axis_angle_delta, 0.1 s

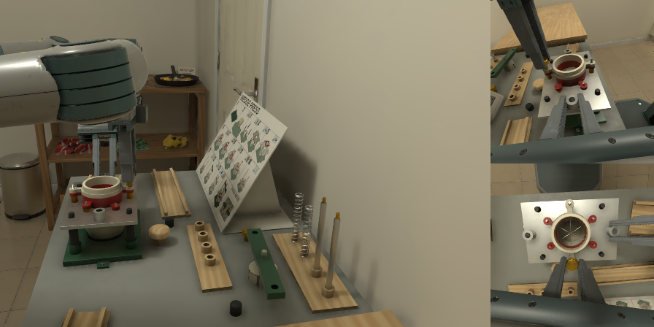R 522 -1 958, 0 0 -100, 20 98 0, 25. L 462 101 916, 0 -82 -57, -100 0 0, 24. Base. Camera 536 -932 1326, 25 90 -35, 97 -25 4

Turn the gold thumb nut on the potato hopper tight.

right position: 0.0 0.0 0.0; rotation: 0.00 0.00 -1.00 32.7; gripper: 1.9
left position: 0.0 0.0 -0.1; rotation: 0.90 -0.21 -0.38 0.1; gripper: 1.5
base: 0.0 0.0 0.0
